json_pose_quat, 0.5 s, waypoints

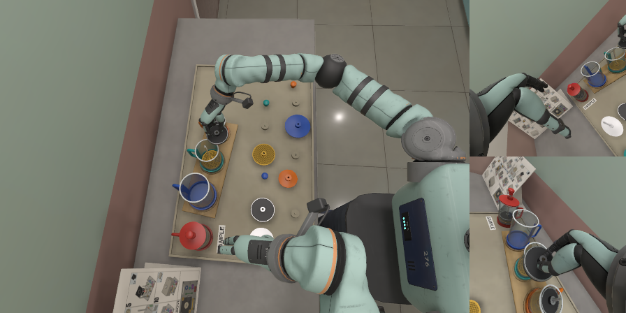R 591 -291 1093, -13 23 -96, 87 50 0, 3, tips 13 28 104, 13 51 105, 6 38 53. L 467 33 1310, 0 0 -100, -100 0 0, 81, tips 13 10 103, 18 -89 104, 3 -90 105. Base. Camera 462 37 1854, 8 -31 -95, -100 -7 -7
{"right": {"position": [0.591, -0.291, 1.093], "rotation": [0.117, -0.497, -0.857, -0.066], "gripper": 0.003, "thumb": [0.013, 0.028, 0.104], "index": [0.013, 0.051, 0.105], "middle": [0.006, 0.038, 0.053]}, "left": {"position": [0.467, 0.033, 1.310], "rotation": [0.000, -0.707, 0.707, 0.001], "gripper": 0.081, "thumb": [0.013, 0.010, 0.103], "index": [0.018, -0.089, 0.104], "middle": [0.003, -0.090, 0.105]}, "base": [0.000, 0.000, 0.000]}

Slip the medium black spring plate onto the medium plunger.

{"right": {"position": [0.628, -0.257, 1.088], "rotation": [0.113, -0.498, -0.857, -0.067], "gripper": 0.000, "thumb": [0.015, 0.036, 0.102], "index": [0.014, 0.044, 0.103]}, "left": {"position": [0.467, 0.034, 1.310], "rotation": [-0.001, -0.707, 0.707, 0.001]}}
